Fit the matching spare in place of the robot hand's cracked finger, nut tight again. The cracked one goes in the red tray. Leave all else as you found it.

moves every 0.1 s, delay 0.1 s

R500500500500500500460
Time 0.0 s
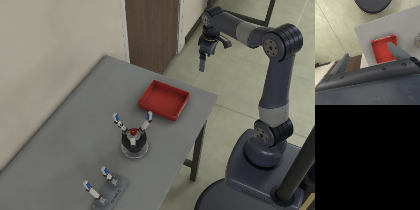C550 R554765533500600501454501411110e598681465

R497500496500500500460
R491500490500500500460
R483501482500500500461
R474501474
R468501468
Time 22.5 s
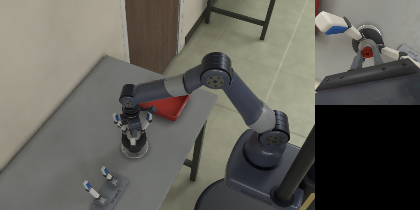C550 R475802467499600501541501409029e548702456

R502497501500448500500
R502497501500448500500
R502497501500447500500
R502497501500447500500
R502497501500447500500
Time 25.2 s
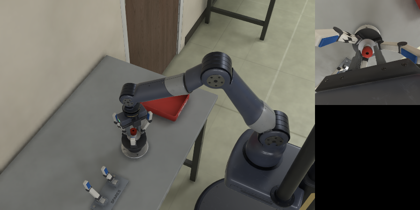C550 R475802467499600500594501535037e548702456

R501499500500553500500
R501499501500553500500
R501500500500553500500
R502500500500553500500
R502499500500552500500
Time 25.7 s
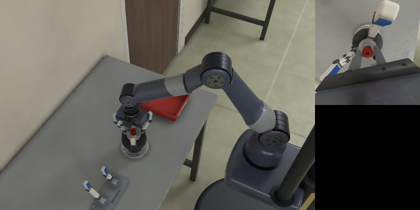C550 R475802467499600500585501447037e548702456

R501499501500553500500
R501499501500553500500
R501500500500553500500
R501499500500553500500
R501499500500552500500
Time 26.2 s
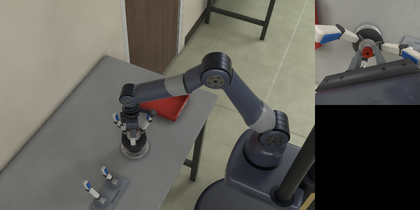C550 R475802467499600501500501400037e548702456

R501500500500553500500
R502500500500553500500
R502499501500552500500
R501499501500552501500
R501500500500553501500
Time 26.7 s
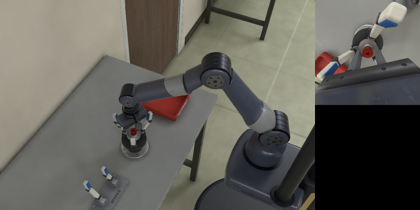C550 R475802467500600500411500455037e548702456

R501499500500553500500
R501499500500552500500
R501499500500553500500
R502500500500553500500
R501500501500553500500
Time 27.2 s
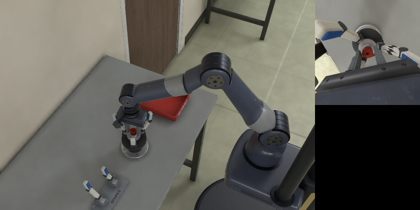C550 R475802467500600500409500542037e548702456

R501499501500545500500
R501499500500524501500
hold
hold
R501499501500500500464
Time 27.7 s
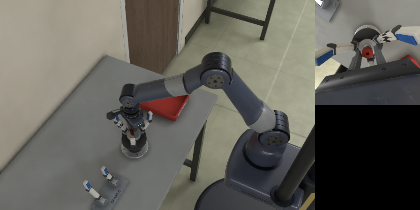C550 R475802467499600500442500581037e548702456

hold
hold
hold
hold
hold
R501499500500478500500
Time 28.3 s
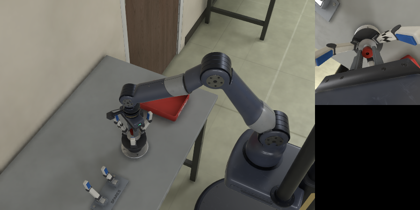C550 R475802467499600500442500582029e548702456

R501499500500455500500
R501498500500448500500
R501498500500448500500
R501498500500447500500
R502498500500447500500
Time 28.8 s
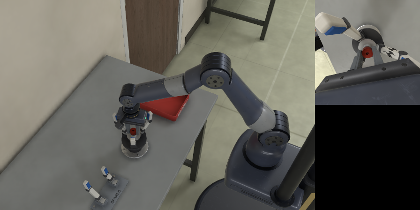C550 R475802467500600500401500511029e548702456

R502498500500448500500
R502498500500448500500
R502498500500447500500
R502498500500448500500
R502498500500447500500
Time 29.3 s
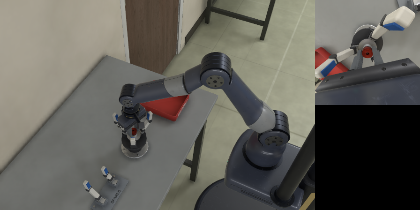C550 R475802467499600501445500417029e548702456

R502497500500446500500
R502497500500447500500
R502497500500448500500
R502497501500447500500
R502497501500447500500
